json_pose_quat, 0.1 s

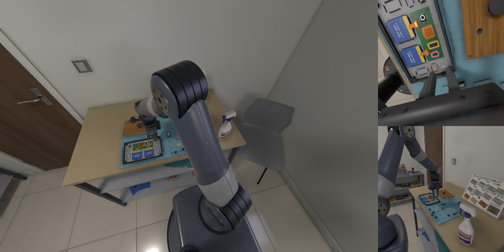R 468 216 64, 0 0 -100, 100 -2 0, 25. Base. Camera 15 135 675, 61 -16 -77, -25 -97 0
{"arm": {"position": [0.468, 0.216, 0.064], "rotation": [0.001, -0.713, -0.702, 0.000], "gripper": 0.025}, "base": [0.000, 0.000, 0.000]}

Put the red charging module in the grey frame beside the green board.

{"arm": {"position": [0.466, 0.164, 0.061], "rotation": [-0.001, -0.712, -0.702, 0.002]}}
